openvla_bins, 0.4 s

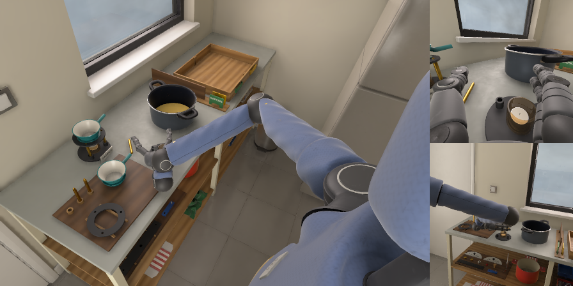R -285 -24 1190, -32 -68 66, 94 -15 29, 137, tips 0 -82 180, 15 78 183, -15 77 183. Base. Camera 1825, 8 -69 -72

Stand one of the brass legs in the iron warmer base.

128 128 128 128 128 128 255 128 122 126 128 134 126 128 134 126 128 128 128
